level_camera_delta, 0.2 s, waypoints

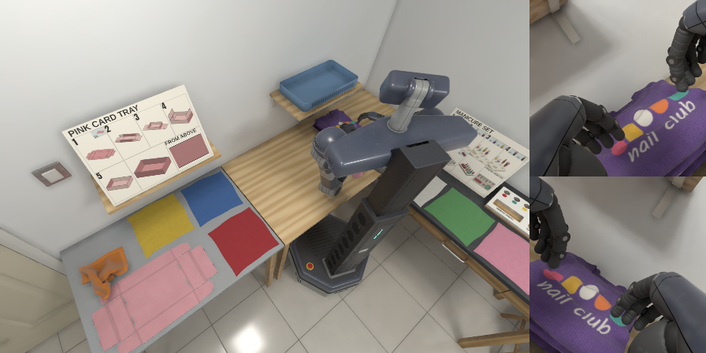R 618 1126 1193, -43 88 19, -67 -45 58, 47, tips 15 16 125, 21 78 126, 4 78 125, -13 78 122, -28 80 109. L 511 1126 1119, -3 88 47, 32 45 -84, 47, tips 15 -16 124, 21 -78 125, 4 -78 125, -13 -78 122, -28 -80 109. Base. Camera 1225, 2 81 58, 100 -2 0

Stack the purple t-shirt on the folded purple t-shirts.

R509473487494500494501t500500500i500500500m500500500r500500500l500499500 L509473487493500497501t500500500i500501500m500501500r500500500l500501500 B499500500
